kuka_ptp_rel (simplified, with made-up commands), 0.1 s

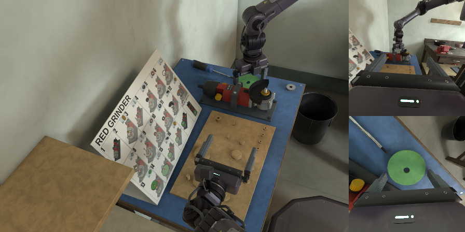R joints 73 49 -109 80 -57 -6 -13, 476 -307 16, 0 0 -100, -71 -71 0, 110. L joints 51 69 -95 95 3 64 -131, 406 147 211, -1 -100 0, -100 1 0, 110. Torso joints 848. Base. Camera 267 609 898, 36 -55 -75, -90 -42 -12

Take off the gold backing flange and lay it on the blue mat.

R: PTP_REL {A1 0.72, A2 0.63, A3 0.32, A4 1.16, A5 -0.94, A6 -0.11, A7 0.42}
